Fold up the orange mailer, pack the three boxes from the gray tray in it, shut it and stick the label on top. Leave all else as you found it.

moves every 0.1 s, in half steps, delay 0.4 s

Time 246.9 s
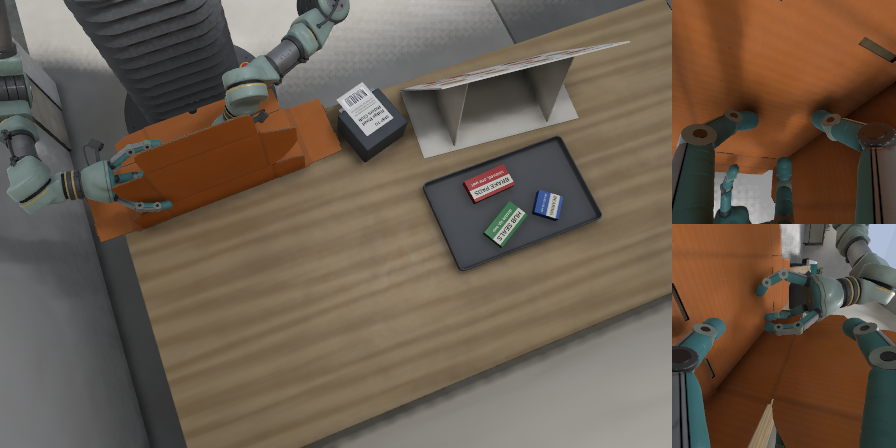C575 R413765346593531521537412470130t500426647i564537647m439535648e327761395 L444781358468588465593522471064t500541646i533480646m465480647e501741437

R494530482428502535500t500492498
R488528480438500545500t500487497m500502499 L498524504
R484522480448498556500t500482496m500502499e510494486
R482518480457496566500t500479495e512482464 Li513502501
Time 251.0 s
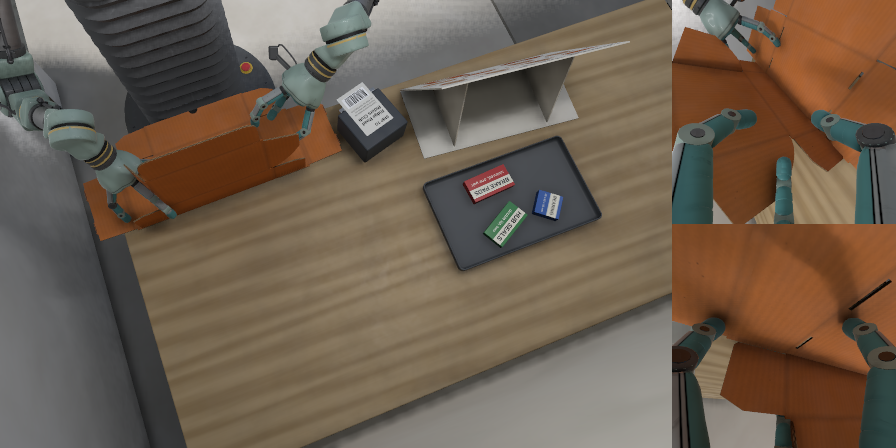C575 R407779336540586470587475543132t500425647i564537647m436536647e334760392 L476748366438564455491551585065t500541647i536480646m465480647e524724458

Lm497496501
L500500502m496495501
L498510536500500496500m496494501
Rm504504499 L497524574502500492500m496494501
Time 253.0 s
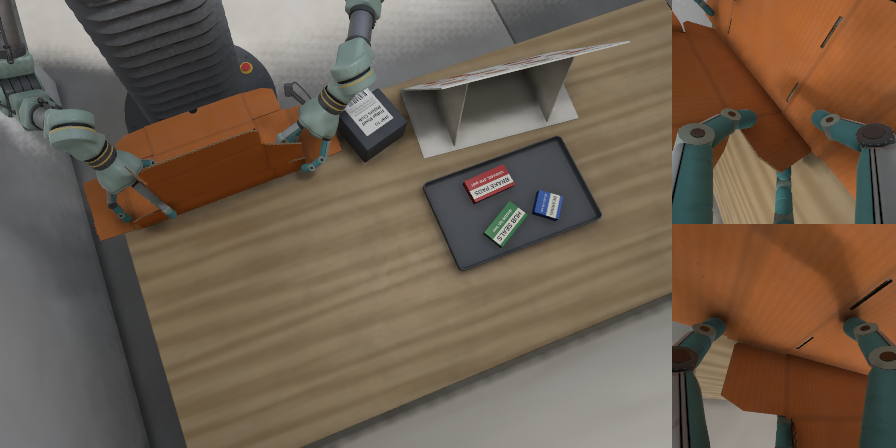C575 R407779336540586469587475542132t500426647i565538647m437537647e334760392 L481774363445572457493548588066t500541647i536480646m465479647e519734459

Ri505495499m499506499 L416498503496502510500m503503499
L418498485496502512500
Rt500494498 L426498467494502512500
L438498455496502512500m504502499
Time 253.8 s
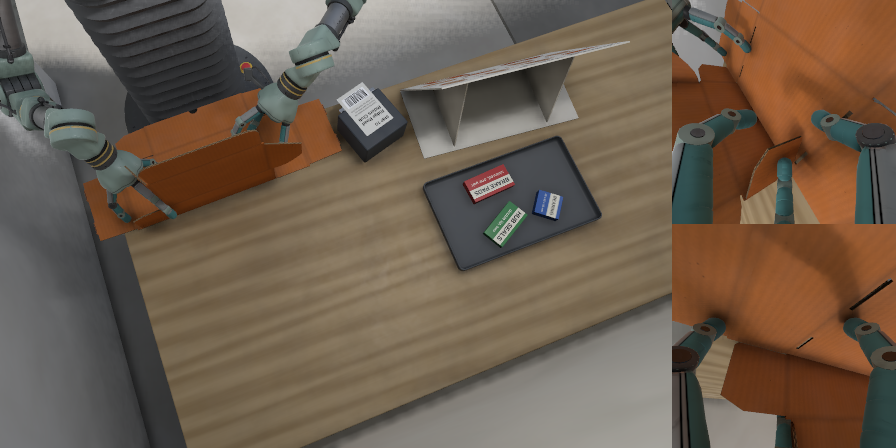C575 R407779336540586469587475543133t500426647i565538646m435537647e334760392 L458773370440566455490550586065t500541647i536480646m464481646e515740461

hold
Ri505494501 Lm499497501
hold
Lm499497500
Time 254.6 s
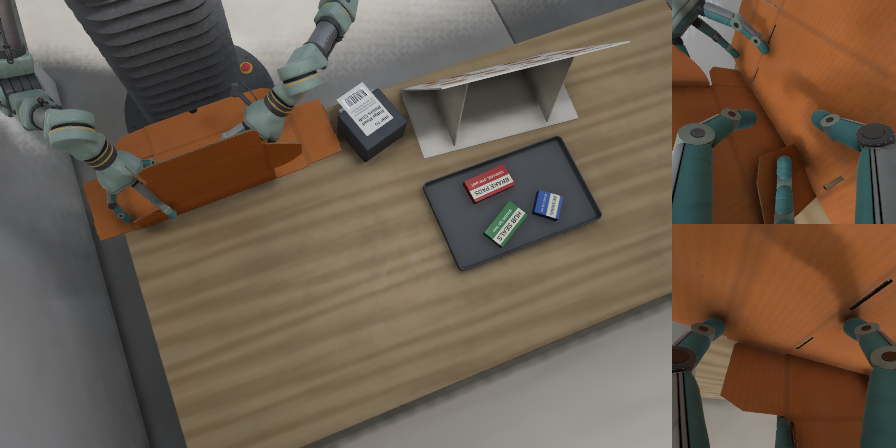C575 R407779336540586470587475543133t500426646i564537647m435538647e334760392 L453773361439564454489550586065t500541647i536480646m466481647e511742454

Rt500493499
Lm498498500
Ri505494499
Lm498498500
L500502494
hold
L500502494
hold
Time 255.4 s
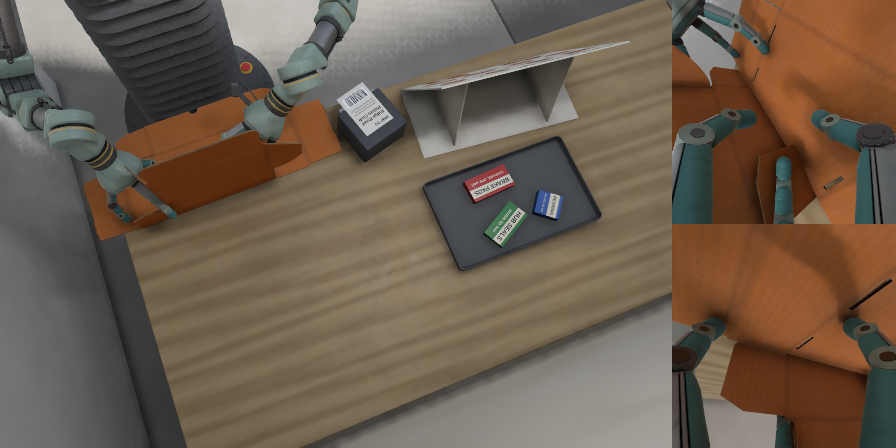C575 R407779336540586469587475543133t500426647i565537646m435537647e334760392 L453773361438564454489550586065t500541647i536480646m465480647e511742454

hold
hold
L506500502
Ri505494501 L534500520
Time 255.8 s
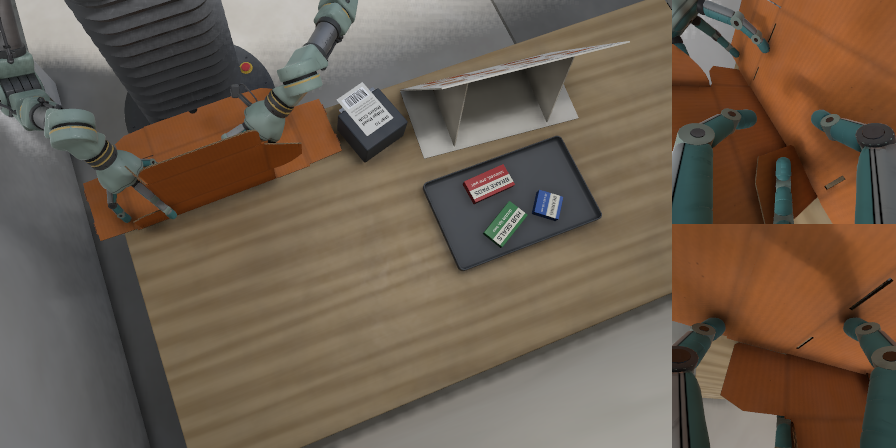C575 R407779336540586469587475542133t500426647i565537646m435537647e334760392 L453773361439564454489550586066t500541647i536480646m465479647e511742454

Rt500493498 L568498541
L596494557e545480574
L605490563m499500500
Rm501506500 L607480565m500501500
L599472567496502500500
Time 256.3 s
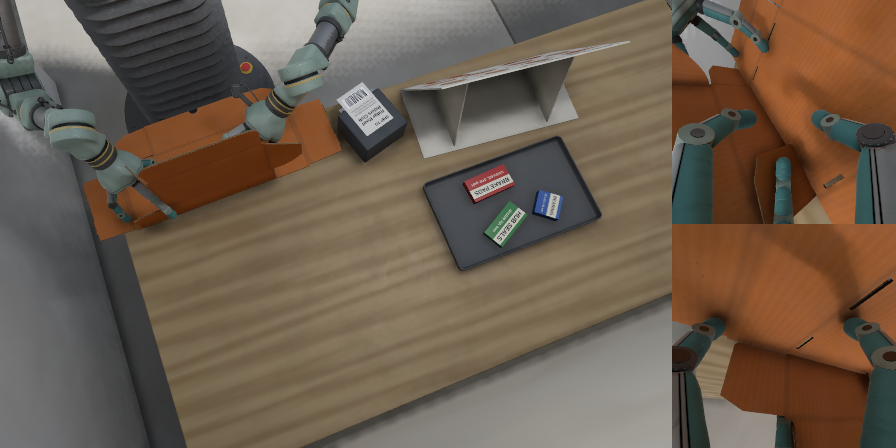C575 R407779336540586469587475543133t500426647i565537646m435537647e334760392 L456773362439564454489550586066t500541647i536480646m465479646e513741457

L569476581476512492500m501501500
L533486594452522486500
Rm502505499 L505498606434530479500
L495502612426532475500
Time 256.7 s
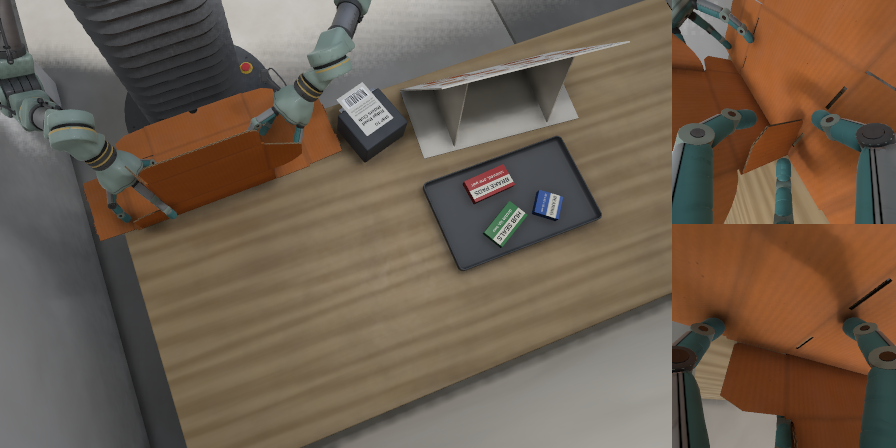C575 R407779336540586470587474543134t500425646i565537647m435538647e334760392 L474771374439564454489551586066t500541647i536480646m464479646e521735470

Ri505495499 L491510612424532473500
L491522608426532475500e453526638
L489558590444524482500e435548607
L487588568464516488500
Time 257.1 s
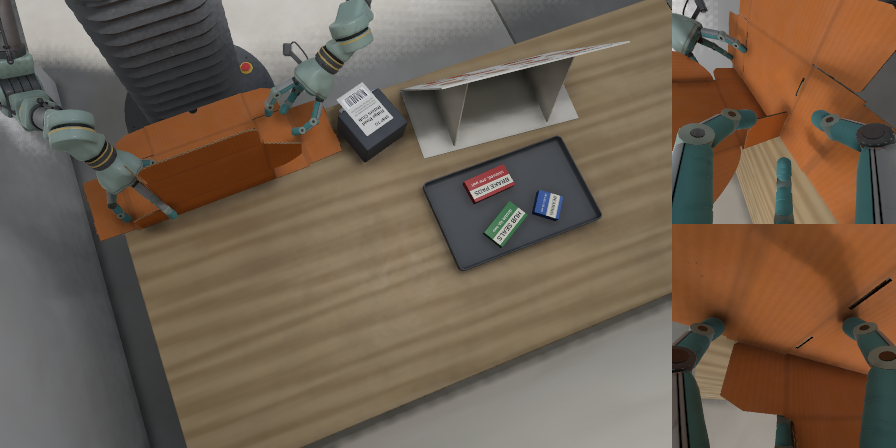C575 R407779336541586470587474543133t500425646i565537647m435537647e334760392 L478769388437556446503571571066t500541647i535480646m465480647e523735492

L484580538482508494500
Ri505496500 L480552514
Rt500494499 L470520492
L458504478
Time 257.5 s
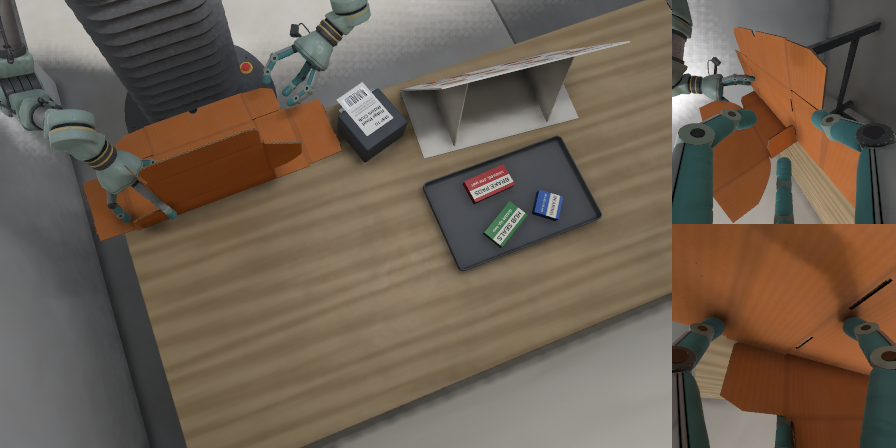C575 R407779336541586469587474543133t500425646i565537646m435537647e334760392 L477774405434542438522590538066t500541647i535480646m465480647e514740511

L450496470
Rm501506499 L450490468
L460462472
L474432478
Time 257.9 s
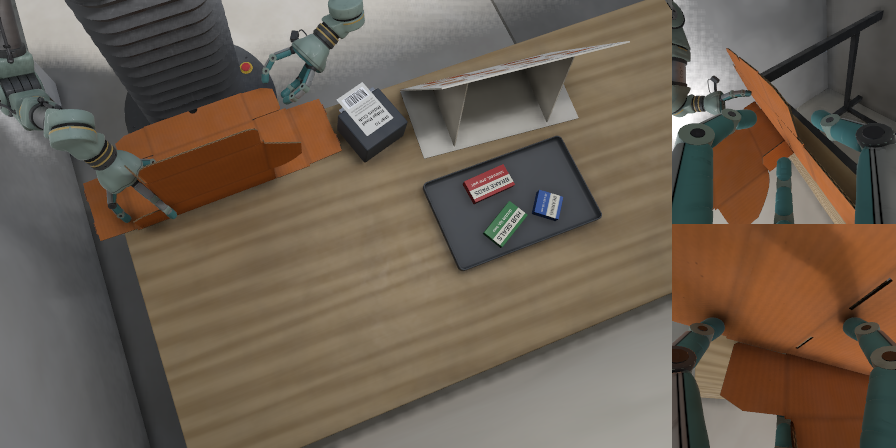C575 R407779336540586469587474543133t500425646i565537646m435537647e334760392 L474783407434540437524591533066t500541647i535480646m465480647e509746512

Rt500494499 L476414480
L468416480
L454426476
Rm501506498 L440442471
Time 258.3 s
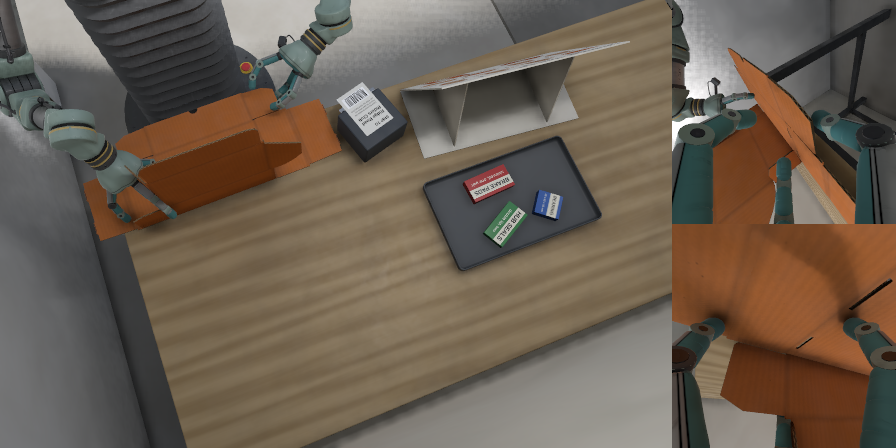C575 R407779336540586469587475543133t500425646i565537646m435537647e334760392 L466780402434540437524591533066t500541647i535480646m465480647e510746508

L428462469t500497499
L422482467e472544452
L422502469e458554456
Rt500494499m500507499 L430518473t500498500e452556464
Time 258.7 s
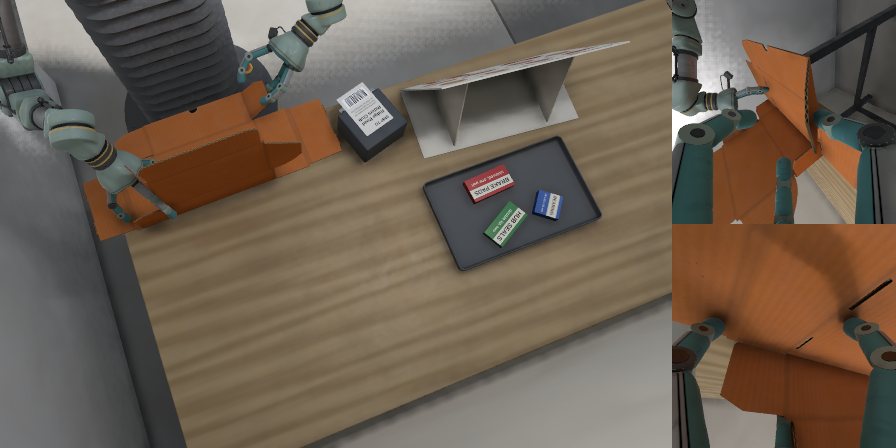C575 R407779336540586469587475543133t500425647i565537646m435537647e334760392 L461767399434541437525591533067t500542647i535480646m465480647e515743504

Ri506495500 L440532477
L454538484
Rt500494499 L470530490
Ri506495500
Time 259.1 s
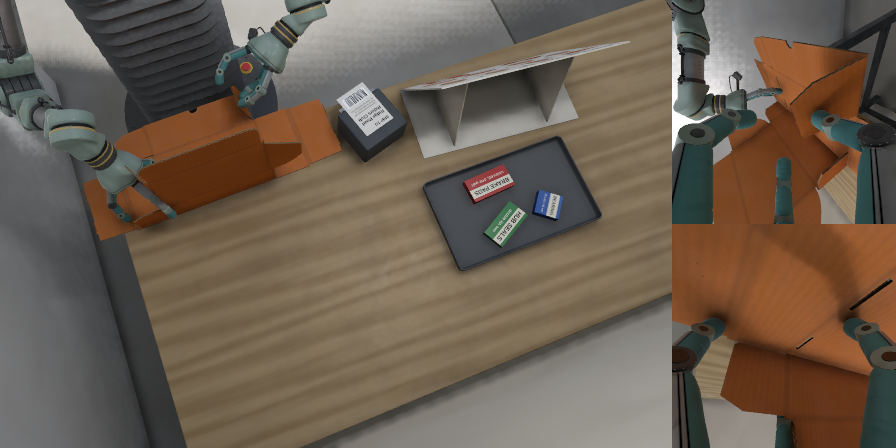C575 R407779336540586469587475543132t500426647i564537646m436537646e334760392 L449764394434540437524591533065t500540646i535480646m465480647e510750496

Rm500506499 Lt500501500
L498502498
Lt500502500
Lt500502501
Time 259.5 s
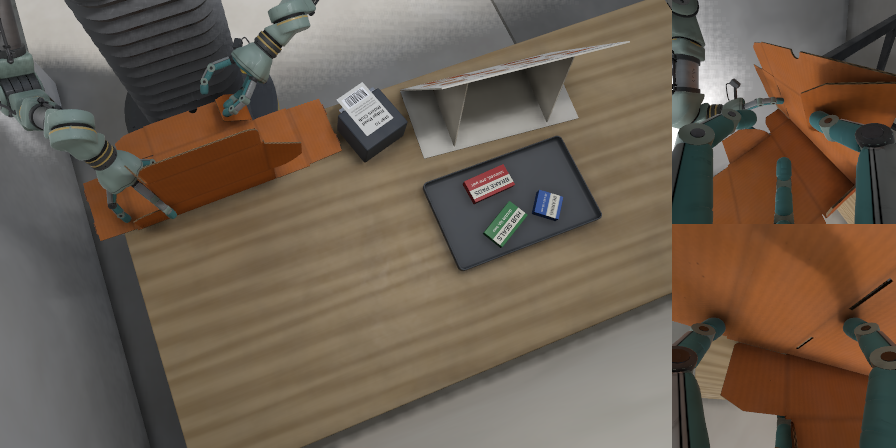C575 R407779336540586469587475543133t500426647i565538647m436537646e334760392 L442769392434540437524591533064t500539646i535480646m465480647e504756494

Rm500506499 Lt500502501
Lt500502501
Lt500502500
Lt500502500
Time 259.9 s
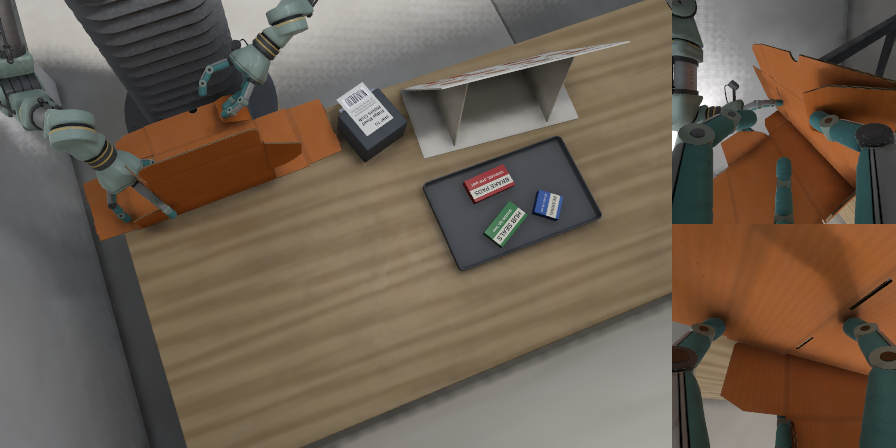C575 R407779336540586470587475543133t500426647i564537647m436537646e334760392 L442770392434540437524591533065t500539646i535480646m465480647e504756494

L516494512
L546486536
L578482555
L597486563e561416581
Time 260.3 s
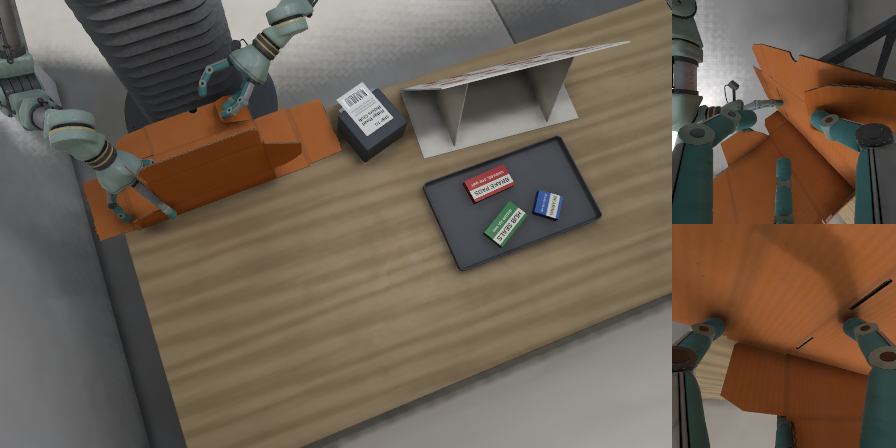C575 R407779336540586470587475543133t500426647i564537647m435538646e334760392 L442770392434540437524591533065t500540647i535480646m465480647e504756494

L607496559e551418578
L614506553t500499500e535428570
Ri506495499m500506500 L598530541494496500500
L568566527482488502500
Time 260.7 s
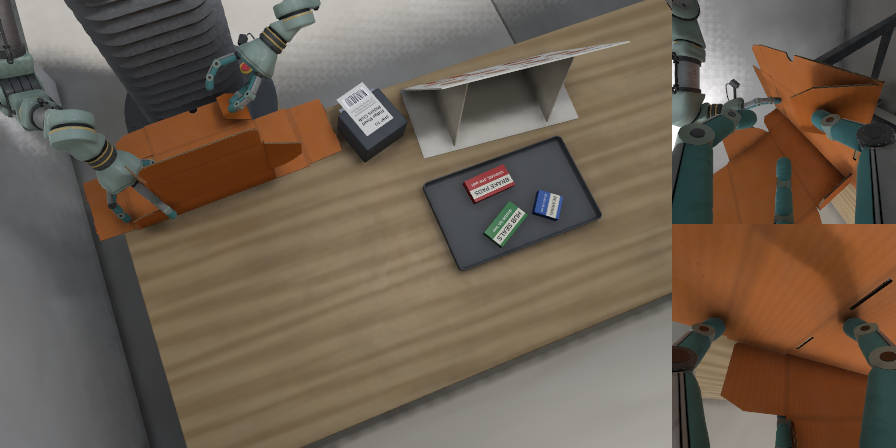C575 R407779336540586470587475543133t500426647i564537647m435538646e334760392 L450768398434541437524591533066t500541647i535480646m465480647e512747503

L540600516470482504500
L522620510464476506500
Rm502504499 L518626510462474504500
L516626508462474504500
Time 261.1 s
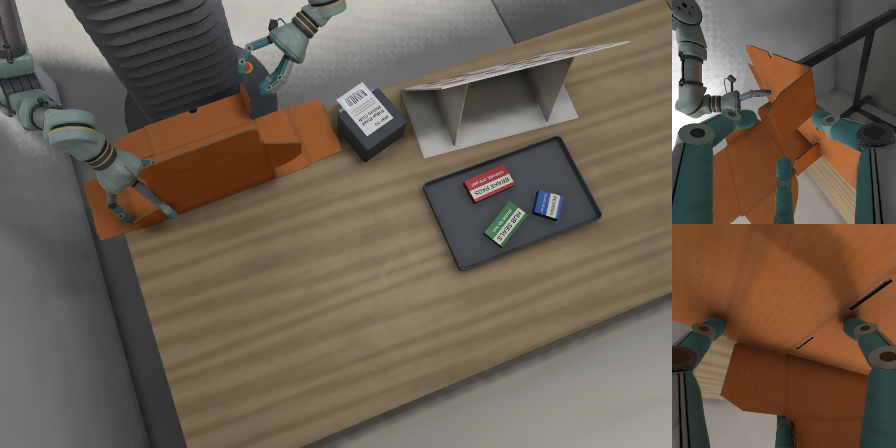C575 R407779336540586469587475543134t500426647i565537647m435538647e334760392 L467770407434540436524592532066t500541647i535480646m465480647e514740514

Rm502504499 L512606506470478502500
L504566502480486502500
L500530500
Rm501505499
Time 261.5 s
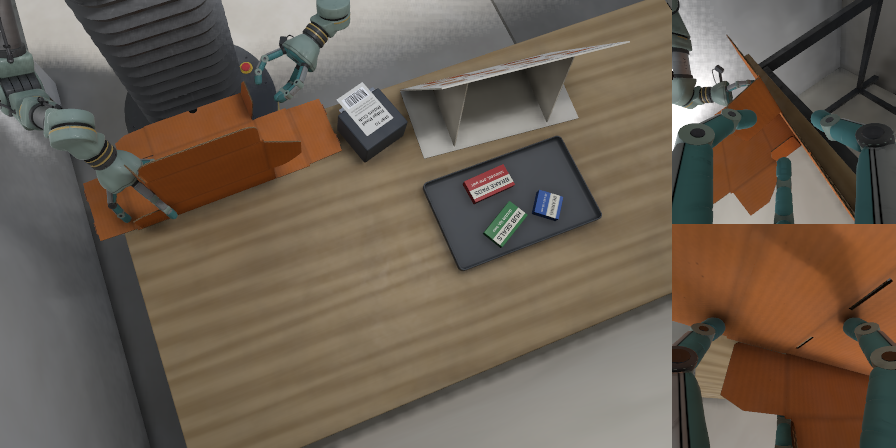C575 R407779336540586469587475543134t500425647i565537646m435538647e334760392 L472788408442523422518597516066t500541647i535480646m465480647e489758520

hold
hold
Lt500489500i510494500
Ri507495500 Lt500482500i519489500
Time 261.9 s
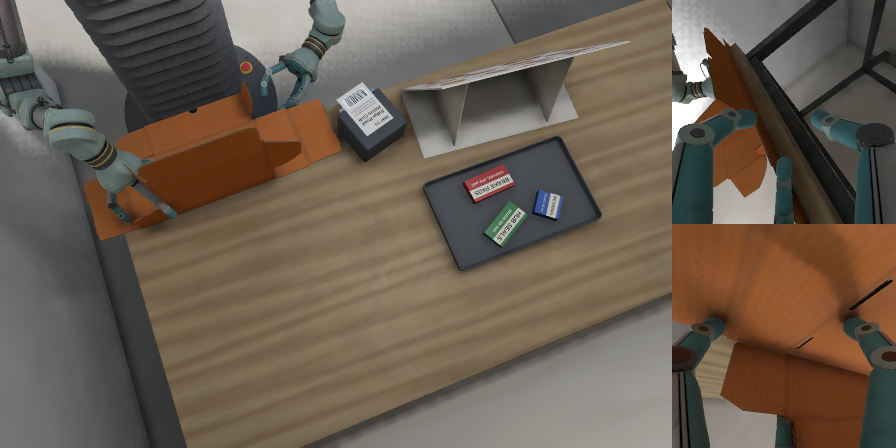C575 R407779336540586469587475543133t500425647i564537646m436537647e334760392 L473799409448513416516599506066t500541647i535480646m465480647e479765518

Li518489500
Li513492500
hold
Rt500495498
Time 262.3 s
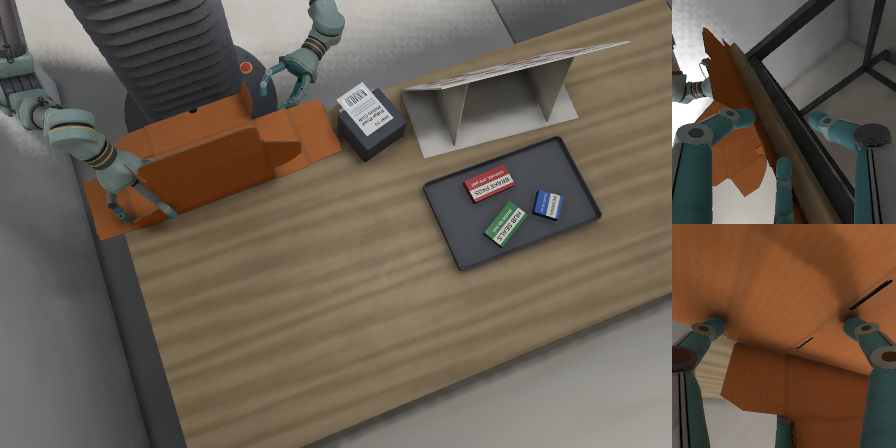C575 R407779336540586469587475543133t500425647i564537646m436537647e334760392 L473799409448513416516599506065t500531647i544475647m465480647e479765518

hold
Rm500506498
Rt500495499i507495499
hold
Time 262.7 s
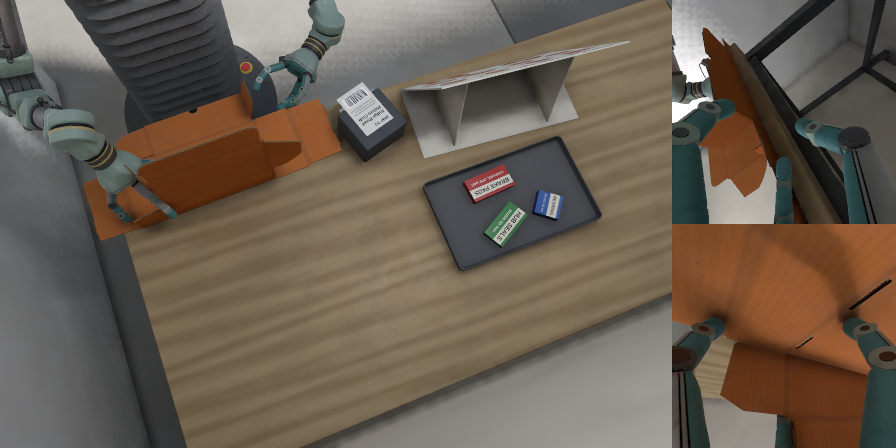C575 R407779336540586470587474543133t500425647i564537647m436537647e334760392 L473799409448513416516599506070t500523647i556467647m465480647e479765518

Rt500495500
Rm499506499
Rt500495500
hold
L492500488
L480500472502498500500
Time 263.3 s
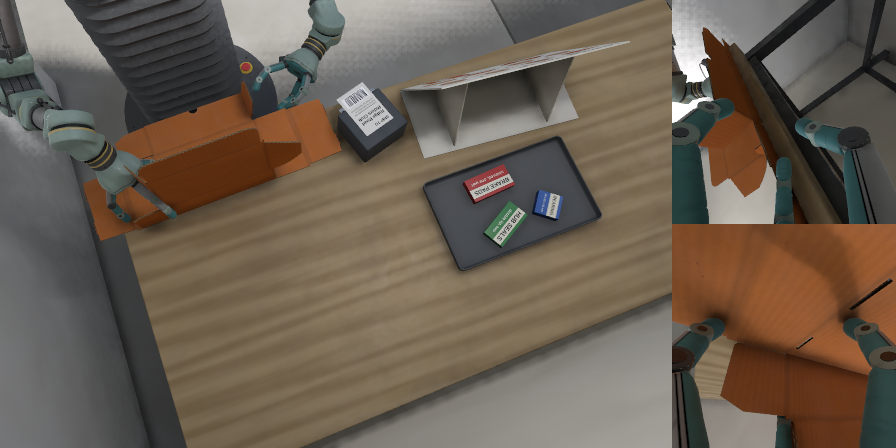C575 R407779336540586470587475543133t500426647i565538647m436537646e334760392 L473799409448513416516599506070t500523647i556467647m465480647e479765518

Rt500495499 L466498456
Ri507495499 L458498448502496500500
Rm500505500 L456500444
L456500444500496500500
L464490454504492500500
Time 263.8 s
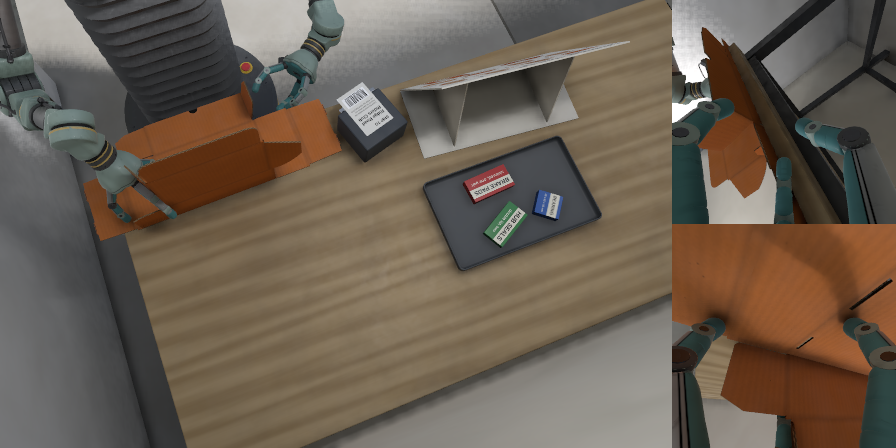C575 R407779336540586469587475543133t500426647i565537647m435538646e334760392 L471799406449514415516598506070t500523647i556467647m465480647e478766516

L478474476508486498500
Rm501504499 L490458496512482496500m499499500
L498448508514480494500
Rm502504499 L500444510516480492500i500499499
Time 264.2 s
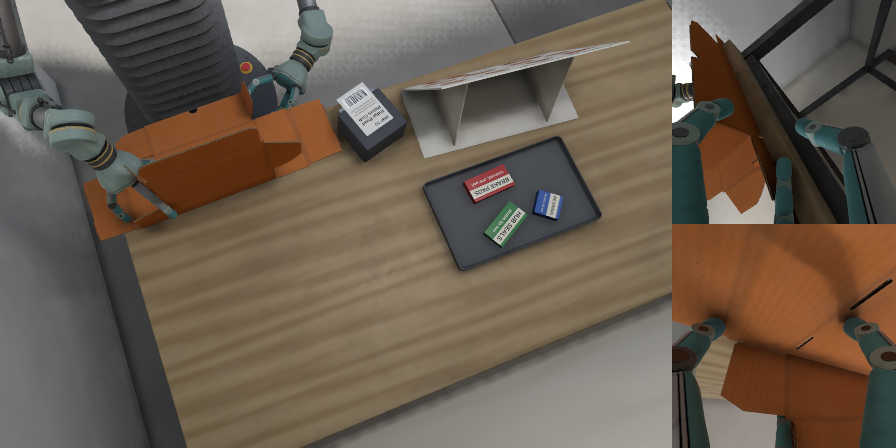C575 R407779336540586469587475543134t500426647i565537647m434538647e334760392 L464799397451514414516598507070t500523647i556467647m465480647e474769511

Rm501504499 L500444504514484484500i500497499m499497501e544470530
Ri507494499 L502446500514488480500i501495498e516488516
Rm501506499 L504444492516496472500i503491498m499496500e504500496
L510438478520508464500i504488498m500495500e534498462
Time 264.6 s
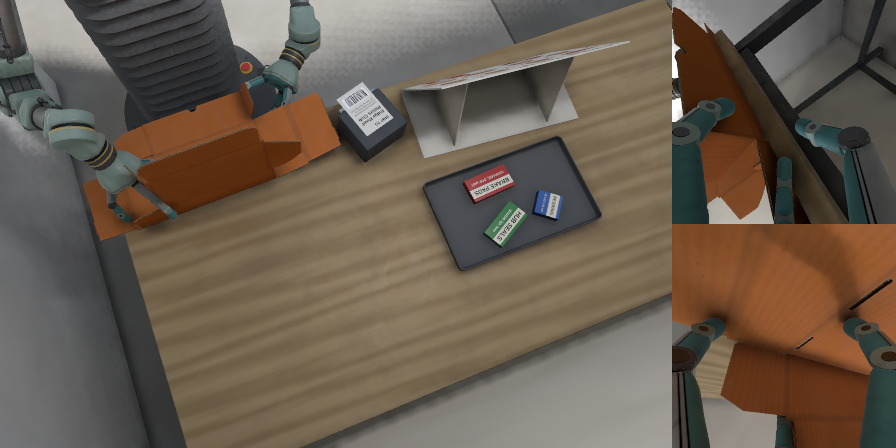C575 R407779336540586469587474543133t500426647i565538646m435537647e334760392 L463794397459521411517597515069t500523647i556469647m464480647e479765517

Ri506494500m501507499 L514434466524520458500i505486498m500495499e569490431
L516442460518524460500
Rt500494499 L512452460512526466500
L508458462508526474500
